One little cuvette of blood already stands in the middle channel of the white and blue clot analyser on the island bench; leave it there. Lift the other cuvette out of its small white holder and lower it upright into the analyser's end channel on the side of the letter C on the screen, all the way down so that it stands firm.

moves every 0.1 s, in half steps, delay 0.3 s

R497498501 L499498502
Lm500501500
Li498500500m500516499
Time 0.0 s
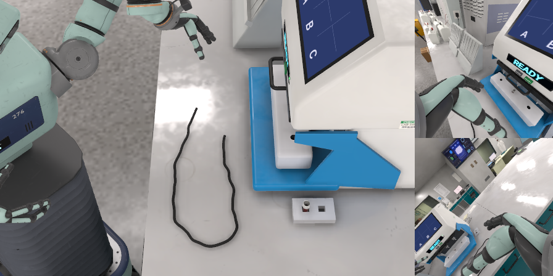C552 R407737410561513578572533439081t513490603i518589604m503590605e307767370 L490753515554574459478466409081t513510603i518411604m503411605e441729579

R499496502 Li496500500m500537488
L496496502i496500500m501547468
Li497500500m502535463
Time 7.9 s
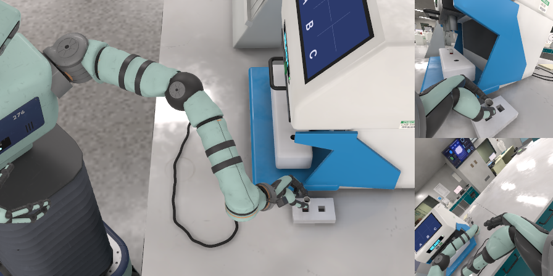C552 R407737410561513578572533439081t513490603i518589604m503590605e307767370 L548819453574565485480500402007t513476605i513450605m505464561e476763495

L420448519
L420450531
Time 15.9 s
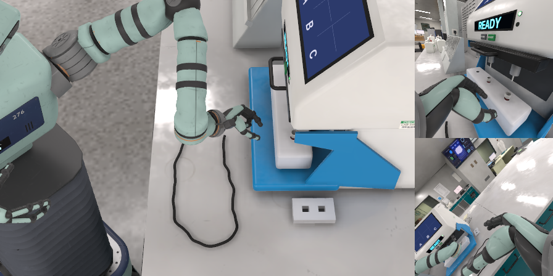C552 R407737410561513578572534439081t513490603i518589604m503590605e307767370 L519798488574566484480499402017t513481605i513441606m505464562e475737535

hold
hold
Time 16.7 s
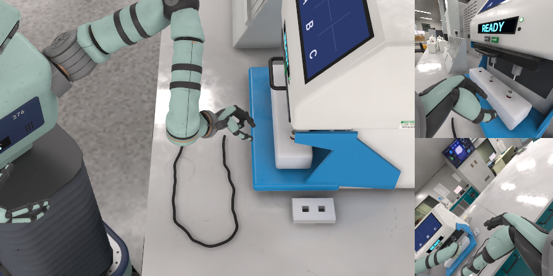C552 R407737410561513578572533439081t513490603i518589604m503590605e307767370 L515797487574566485480500402017t513481605i513441606m505464562e474735534

hold
hold
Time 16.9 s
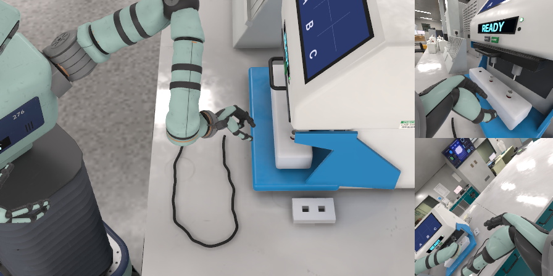C552 R407737410561513578572533439081t513490603i518589604m503590605e307767370 L516797487574566485480500402017t513481605i513441606m505464562e474735534

done
